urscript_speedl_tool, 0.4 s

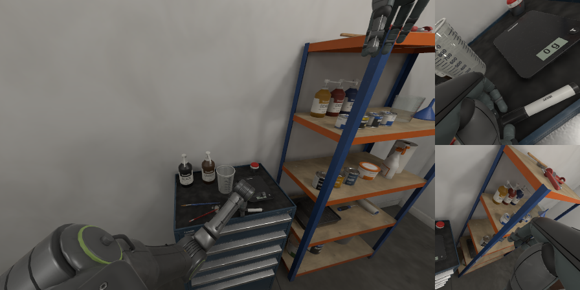R 368 -32 446, 0 100 0, 62 0 79, 114, tips 18 -13 147, 25 124 148, 5 125 149, -15 125 145, -33 123 122. L 124 731 622, 3 99 -13, 15 -14 -98, 13, tips 20 -34 128, 21 -77 130, 7 -52 88, -12 -48 78, -26 -47 71. Camera 731, 0 45 89, 100 0 0

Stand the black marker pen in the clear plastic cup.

speedl(in_tool([0.000, 0.000, 0.000, 0.00, 0.00, 0.00]), a=5) # right
rq_move(0) # right
set_thumb([0.000, 0.000, 0.000]) # right
set_index([0.000, 0.000, 0.000]) # right
set_middle([0.000, 0.000, 0.000]) # right
set_ring([0.000, 0.000, 0.000]) # right
set_little([0.000, 0.000, 0.000]) # right
speedl(in_tool([0.002, -0.027, 0.002, 0.19, -0.04, 0.20]), a=5) # left
rq_move(226) # left
set_thumb([0.000, 0.000, 0.000]) # left
set_index([0.000, 0.000, 0.000]) # left
set_middle([0.000, 0.000, 0.000]) # left
set_ring([0.000, 0.000, 0.000]) # left
set_little([0.000, 0.000, 0.000]) # left
